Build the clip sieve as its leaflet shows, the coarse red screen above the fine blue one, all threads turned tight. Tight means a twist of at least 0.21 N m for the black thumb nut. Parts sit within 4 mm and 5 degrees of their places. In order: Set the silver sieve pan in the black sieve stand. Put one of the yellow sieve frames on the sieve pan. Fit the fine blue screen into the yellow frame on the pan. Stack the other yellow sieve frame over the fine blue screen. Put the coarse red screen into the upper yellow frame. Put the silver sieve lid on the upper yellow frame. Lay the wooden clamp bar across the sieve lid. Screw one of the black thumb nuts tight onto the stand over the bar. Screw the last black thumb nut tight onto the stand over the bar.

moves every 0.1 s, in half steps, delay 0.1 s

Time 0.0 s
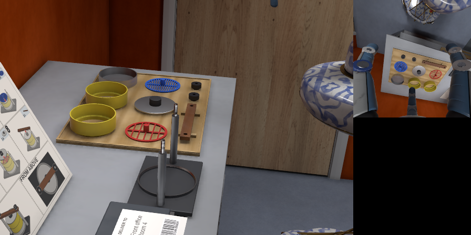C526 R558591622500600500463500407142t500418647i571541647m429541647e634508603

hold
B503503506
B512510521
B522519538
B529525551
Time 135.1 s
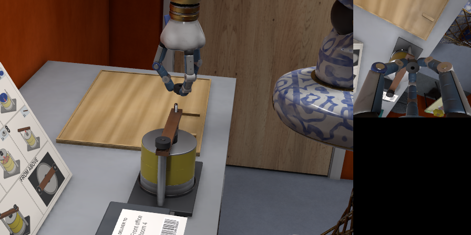C526 R511618527500600501598500482024t500481646i518510646m483511645e566526579

R499494489
R498498496500498500500
R500500500
hold
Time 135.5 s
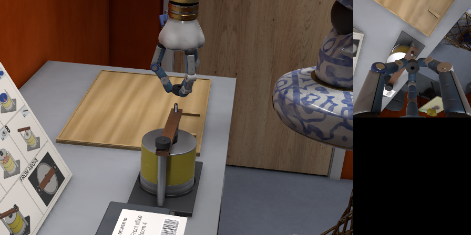C526 R511617523500600500599500489024t500481646i518510646m483510645e565527577

hold
hold
R499502502
R497506503500496500500
R498508506500492500500
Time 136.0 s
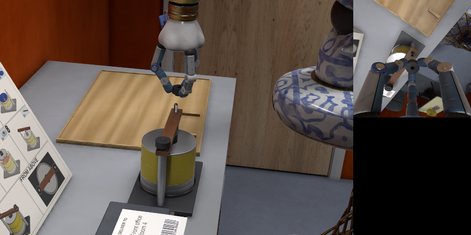C526 R511617523500600500599500489024t500481646i518510646m483510645e565527578

R498510506500492500500
R496510505500494500500
R497508503500494500500
R499508504500494500500
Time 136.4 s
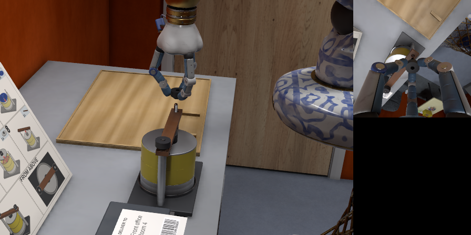C526 R510619525500600500600500495024t500481646i518510646m483510645e564527578

R499510504500494500500
R498510506500494500500
R498510506500494500500
R499510502
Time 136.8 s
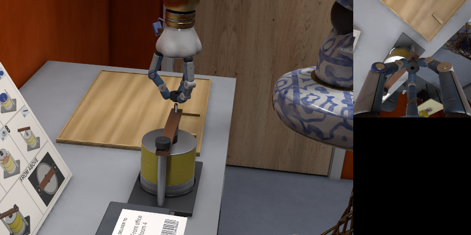C526 R510622526500600500600500500024t500481646i518510646m483510645e563528579

R500510500
R500510500
R499510502
R500510500
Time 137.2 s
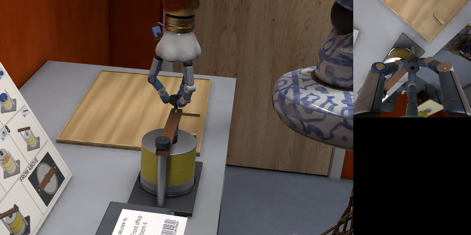C526 R510624526500600500600500500024t500481646i518510646m483510645e562529579

R500512500
R500512500
R500508500
hold
